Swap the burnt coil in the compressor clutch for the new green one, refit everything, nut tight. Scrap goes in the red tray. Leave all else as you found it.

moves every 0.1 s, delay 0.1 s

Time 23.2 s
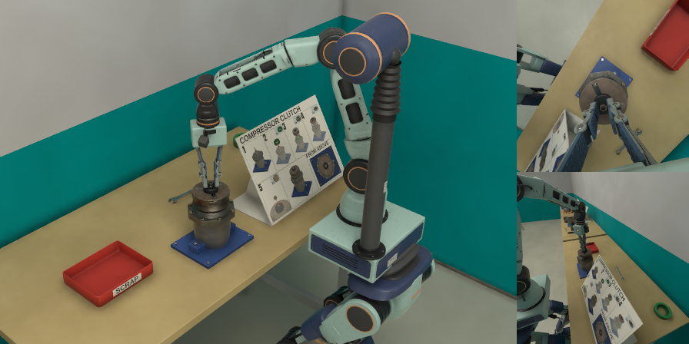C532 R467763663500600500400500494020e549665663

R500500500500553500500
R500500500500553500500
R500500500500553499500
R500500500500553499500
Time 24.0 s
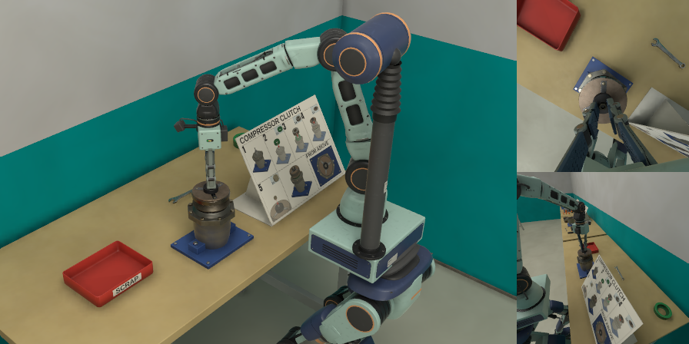C532 R467763662500600500498500600020e549664659

R500500500500553500500
R500500500500552500500
R500500500501553499500
R500499500501554499500
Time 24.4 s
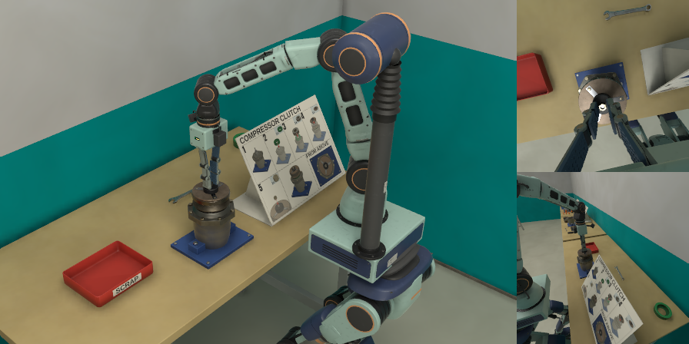C532 R467763663500600500571500571020e549664658

R500500500500553500500
R500500500500553500500
R500500500501553500500
R500500500501552500500
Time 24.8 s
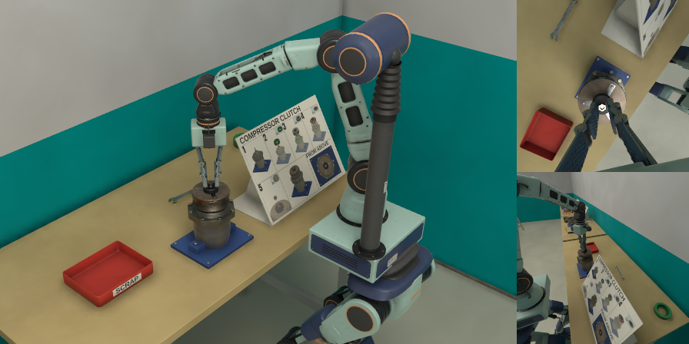C532 R467763663500600500600500497020e549664657

R500500500500552500500
R500500500500553500500
R500500500501553500500
R500500500501549500500
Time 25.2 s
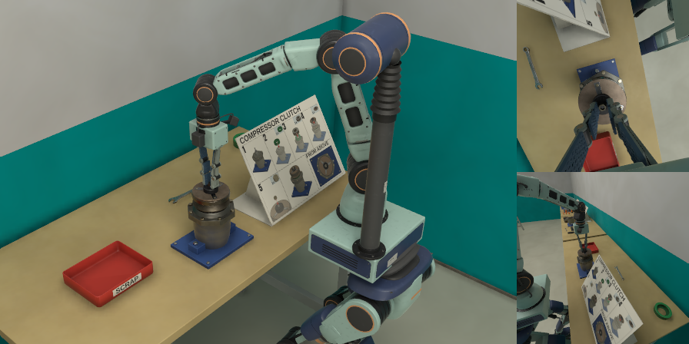C532 R467763663500600500568500426020e549664655

R500500500500531500500
R500500500500510500500
hold
R500500500500500500488
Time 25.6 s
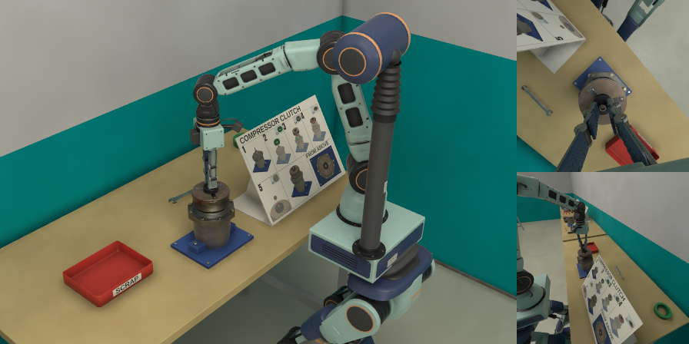C532 R467763663500600500536500407020e549664654

hold
hold
hold
R500500500500496500500
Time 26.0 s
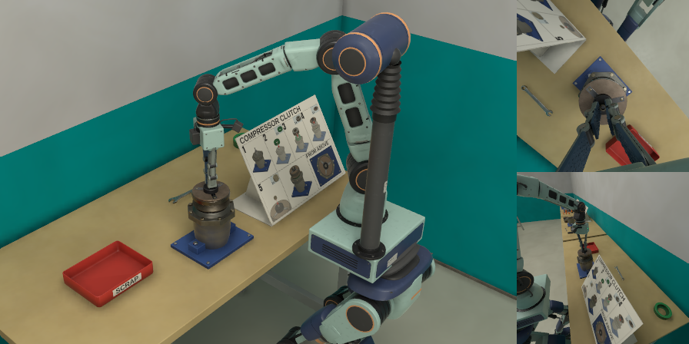C532 R467763663500600500536500407013e549664654

R500500500500477500495
R500500500500458500500
R500500500499449500500
R501500500499448500500
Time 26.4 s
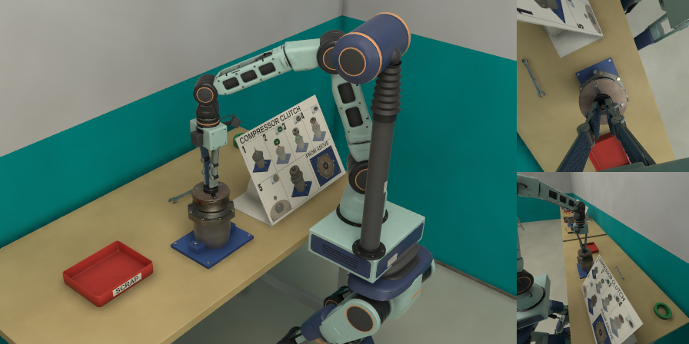C532 R467763663500600500572500430012e549664655

R501500499500447500500
R501500499500447500500
R501500499499447500500
R501500499499447499500
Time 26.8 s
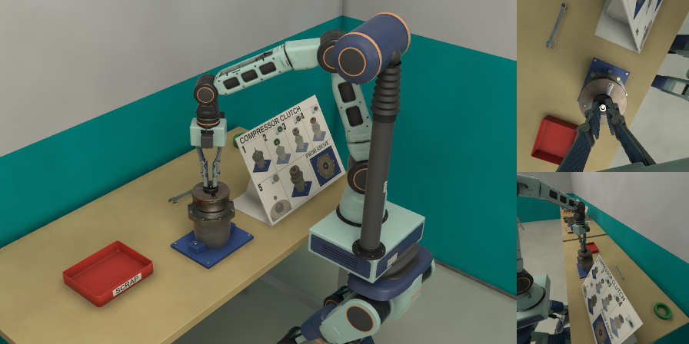C532 R467763663499600500600501503012e549664656

R501500499499447499500
R501500499499447500500
R502500499499447500500
R502500499500447500500
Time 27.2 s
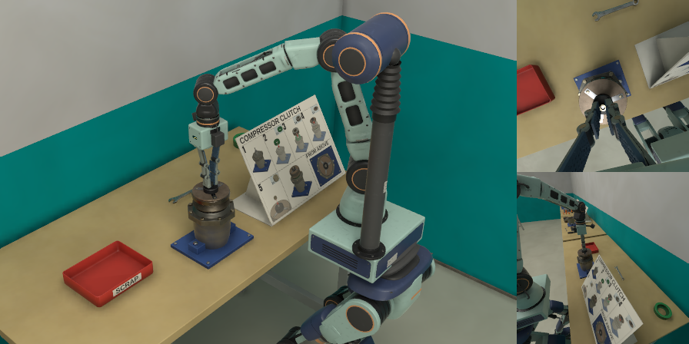C532 R467763663499600500567500574012e549664658

R502500499500447500500
R502500500500447499500
R502500500499447499500
R502500500499447499500e500500500
